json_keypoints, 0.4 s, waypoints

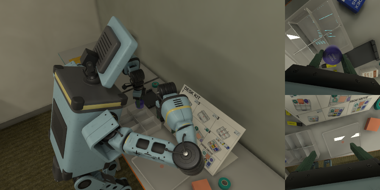R 327 -262 235, -1 0 -100, 0 -100 0, 110. L 357 56 124, 0 0 -100, 69 72 0, 56. Base. Camera -100 -811 1012, 37 67 -65, 85 -53 -6
{"right": {"points": [327.9, -261.7, 355.1, 327.0, -196.8, 235.1, 327.0, -326.8, 235.1]}, "left": {"points": [357.6, 55.5, 243.9, 383.8, 83.4, 123.9, 330.9, 28.2, 123.9]}, "base": [0.0, 0.0, 0.000]}

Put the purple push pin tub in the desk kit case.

{"right": {"points": [327.2, -261.7, 355.5, 326.4, -196.7, 235.5, 326.4, -326.7, 235.5]}, "left": {"points": [347.2, -76.7, 237.5, 377.2, -63.7, 117.4, 316.8, -91.4, 117.7]}, "base": [-0.1, 0.0, 0.000]}
